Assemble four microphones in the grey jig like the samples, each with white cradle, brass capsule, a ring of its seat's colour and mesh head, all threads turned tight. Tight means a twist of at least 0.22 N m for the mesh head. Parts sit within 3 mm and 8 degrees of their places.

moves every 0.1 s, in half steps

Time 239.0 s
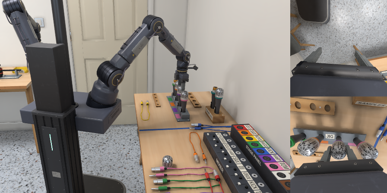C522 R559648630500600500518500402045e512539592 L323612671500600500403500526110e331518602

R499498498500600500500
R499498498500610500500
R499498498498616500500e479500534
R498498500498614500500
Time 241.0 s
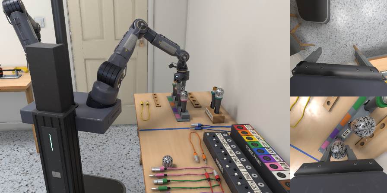C522 R559648630500600500572500569045e492549623 L323612671500600500403500526110e331519602

R499500498500618500500e484530533
R499500498500616500500
R498500500500614500500
R498500500500616500500e487534528
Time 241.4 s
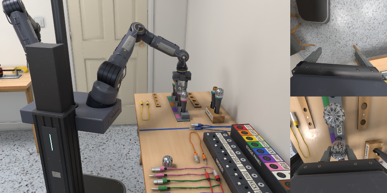C522 R559648630500600500600500493045e489554629 L323613671500600500403500526110e331518602

R499500498500616500500
R499500498500616500500
R500500498500616500500e491532520
R500500500500614500500
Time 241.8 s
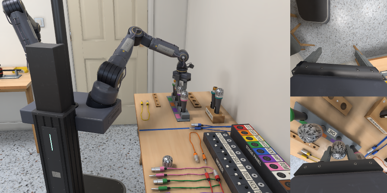C522 R559648630500600500561500421045e487561634 L323613671500600500403500526110e331519602

R498500500500606500500
R499500498500590500500e494526515
R499500498502554500500
hold
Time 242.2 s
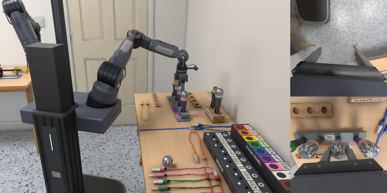C522 R559648630500600500514500401045e485565637 L323612671500600500403500526110e331519602

R500500498500504500500
hold
hold
R499500498500500500510
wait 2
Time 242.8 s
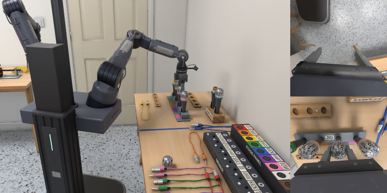C522 R559648630501600500513500401045e485565637 L323613671500600500403500526110e331519602

hold
hold
hold
R500498498502494500500
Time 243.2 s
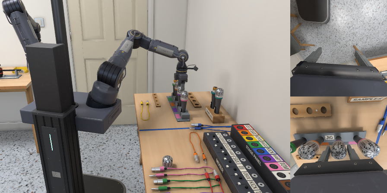C522 R559648630500600500513500401055e485565637 L323613671500600500403500526110e331519602

R500498498502464500500
R500498498500430500500
R500498498500402500500e507480487
R500498500500390500500
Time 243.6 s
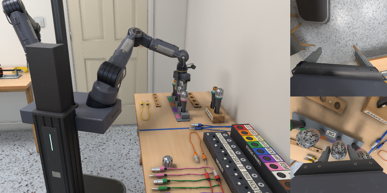C522 R559648630500600500562500422055e486562635 L323613671500600500403500526110e331519602

R500498500500386500500
R500498498500384500500e509474481
R499498498500384500500
R499498498500384500500
